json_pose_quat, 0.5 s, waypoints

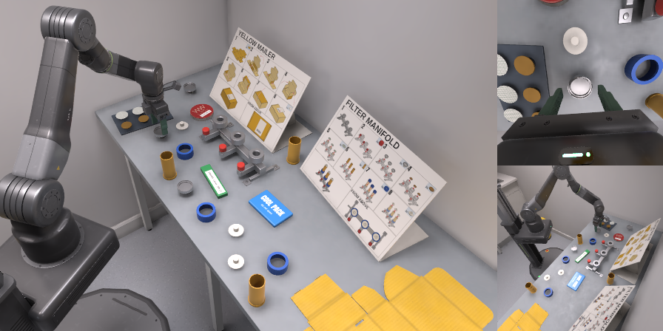R 633 30 54, 0 0 -100, -50 -87 0, 68. Base. Camera -348 -768 1087, 64 29 -71, 41 -91 0
{"arm": {"position": [0.633, 0.030, 0.054], "rotation": [0.002, 0.966, -0.257, -0.001], "gripper": 0.068}, "base": [0.000, 0.000, 0.000]}

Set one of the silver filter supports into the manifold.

{"arm": {"position": [0.633, 0.030, 0.036], "rotation": [0.001, 0.966, -0.260, 0.001]}}
